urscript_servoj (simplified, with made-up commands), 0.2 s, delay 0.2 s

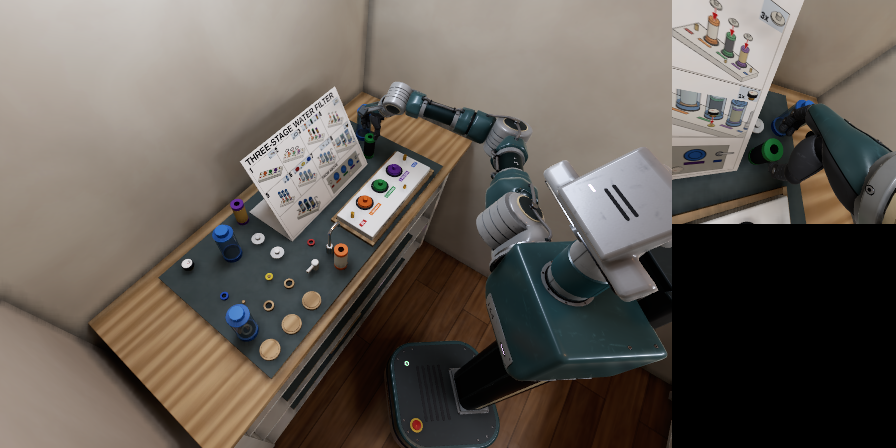R joints 114 117 -108 88 53 -66 47, 265 -741 130, 1 0 -100, 35 -94 0, 52, tips 15 13 124, 24 80 125, 7 81 125, -10 40 66, -21 39 60. Torso joints 671. Base. Camera 429 215 954, -2 -57 -82, -100 5 0
servoj([1.9927, 2.0389, -1.8779, 1.5310, 0.9332, -1.1521, 0.8127])
rq_move(116)
set_thumb([0.015, 0.013, 0.124])
set_index([0.024, 0.080, 0.125])
set_middle([0.007, 0.081, 0.125])
set_ring([-0.010, 0.040, 0.066])
set_little([-0.021, 0.039, 0.060])
set_torso([0.671])
set_base([0.000, 0.000, 0.0000])

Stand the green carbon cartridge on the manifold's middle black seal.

servoj([1.9912, 2.0371, -1.9044, 1.5281, 0.9200, -1.1318, 0.8397])
rq_move(117)
set_thumb([0.014, 0.014, 0.124])
set_middle([0.007, 0.080, 0.126])
set_base([0.000, 0.000, 0.0001])
